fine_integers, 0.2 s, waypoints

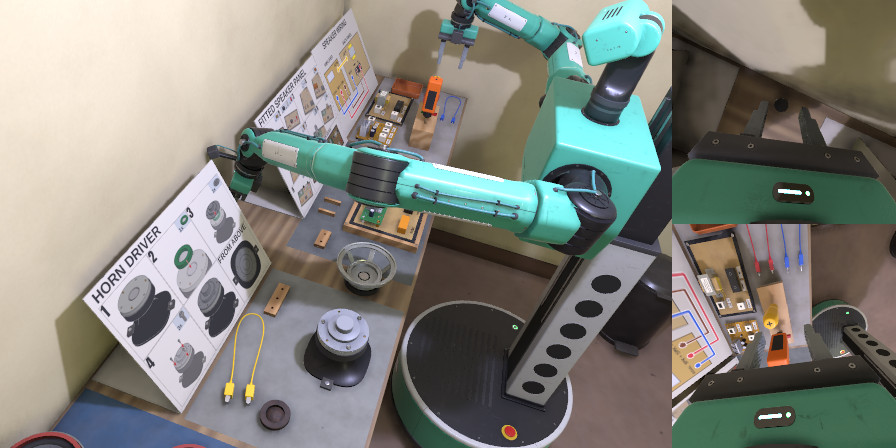R 404 -521 256, -1 0 -100, -100 -2 1, 58. L 829 198 63, 34 8 -94, 24 -97 0, 46. Base. Camera 371 1124 950, 14 -73 -67, -95 -29 12
40365,-52100,25556,22382,-22015,-114,5787,82856,19782,6259,-30281,-3670,-5452,4585,0,0,0

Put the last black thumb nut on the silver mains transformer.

40358,-52106,25555,22383,-22015,-117,5787,82969,20107,4370,-30280,-3668,-5455,3685,2,2,0
